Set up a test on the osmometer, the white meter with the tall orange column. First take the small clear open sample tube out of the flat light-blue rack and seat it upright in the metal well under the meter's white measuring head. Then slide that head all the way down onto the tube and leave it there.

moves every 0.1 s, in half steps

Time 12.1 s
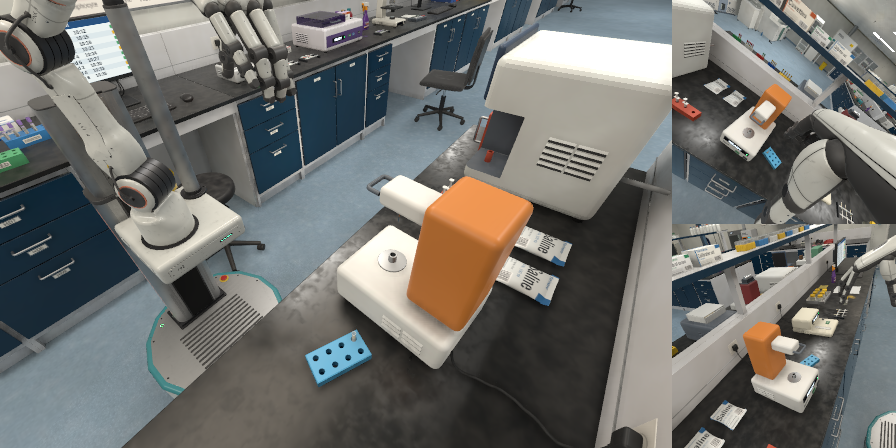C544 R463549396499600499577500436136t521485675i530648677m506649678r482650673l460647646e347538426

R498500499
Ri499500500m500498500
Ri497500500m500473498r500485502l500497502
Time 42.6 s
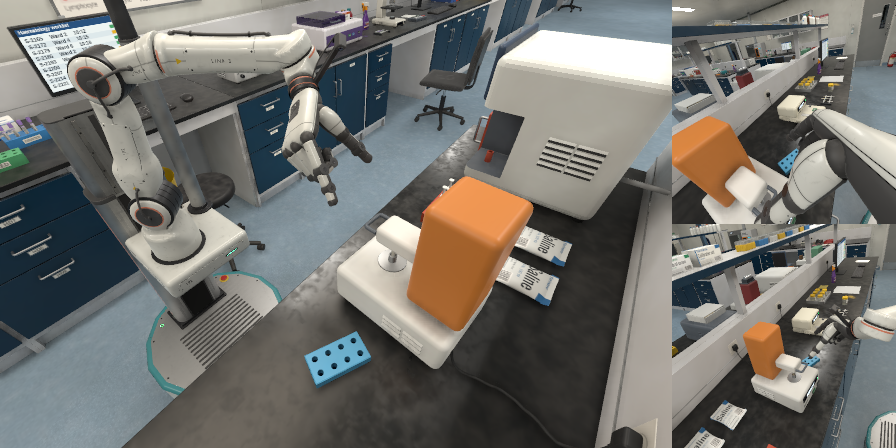C544 R506592380562572467453500412098t521485675i521646677m509562605r486557594l470555585e375554424

hold
hold
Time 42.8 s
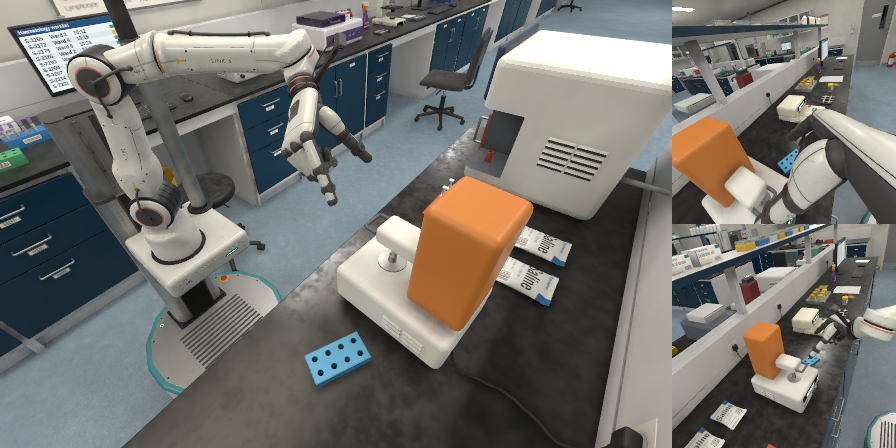C544 R506592380561572467453500412098t521485675i521646677m509562605r486557594l470555585e375554424

hold
hold
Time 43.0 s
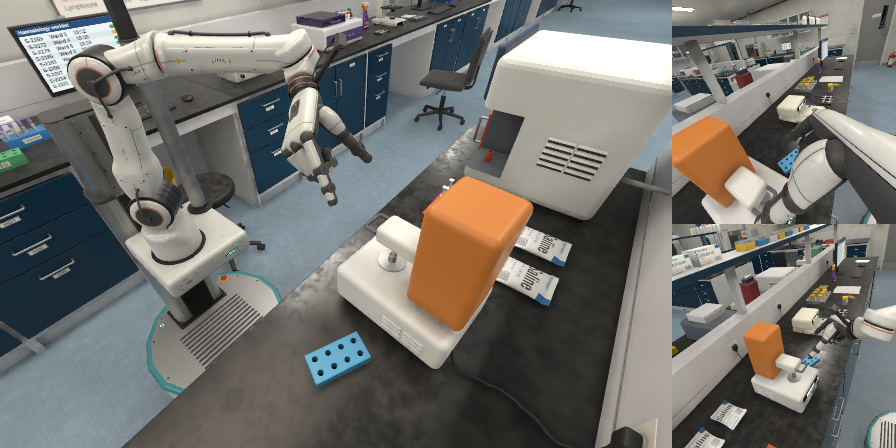C544 R506592380561572467453500412098t521485675i521646677m509562605r486557594l470555585e376554424

hold
hold
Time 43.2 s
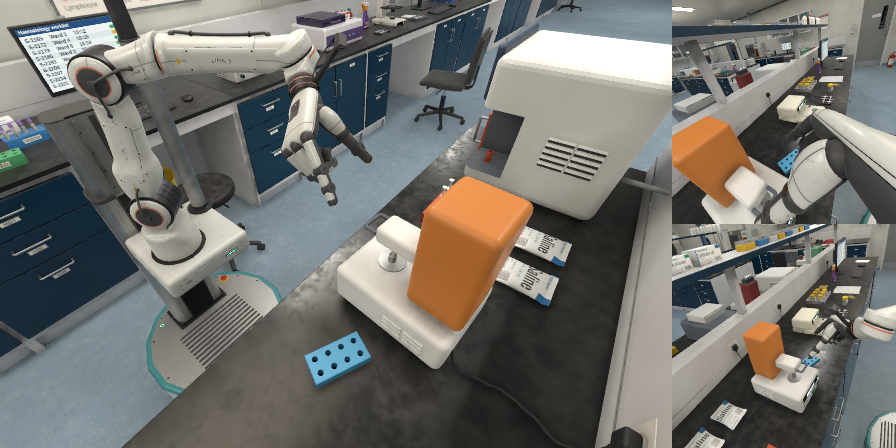C544 R506592380561572467453500412098t521485675i521646677m509562605r486557594l470555585e376554424

hold
hold
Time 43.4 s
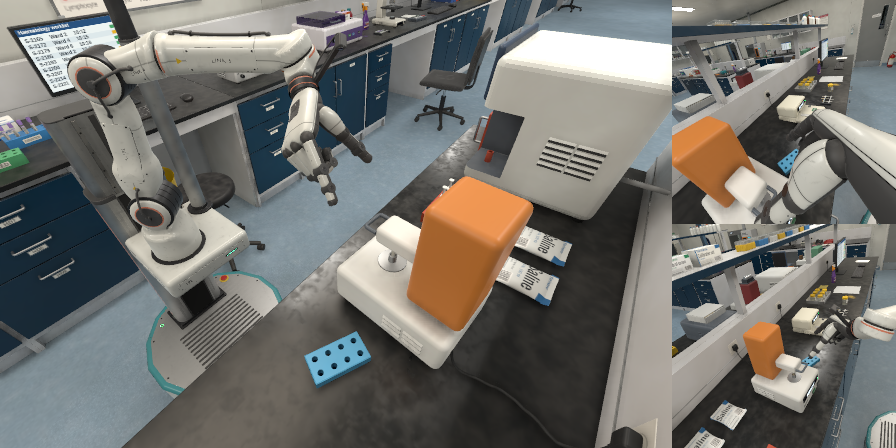C544 R506592380561572467453500412098t521485675i521646677m509562605r486557594l470555585e376554424

done
